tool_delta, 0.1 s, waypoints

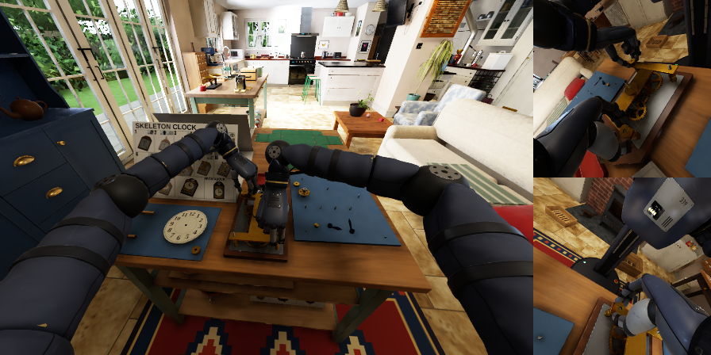R 32 422 300, 0 100 0, -16 0 -99, 16, tips 16 32 124, 23 62 125, 6 63 125, -10 43 56, -22 42 51. L -78 421 482, 0 100 0, -87 0 49, 29, tips 14 -25 124, 24 -68 125, 6 -68 125, -10 -40 66, -22 -39 60. Base. Camera 505, 0 60 80, 100 0 0

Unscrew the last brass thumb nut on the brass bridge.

R499500499500500500486t498514495i499491496m500492497r500500500l501500500 L500500500500500500499t500500500m500500500r500500500l500500500 B500500500
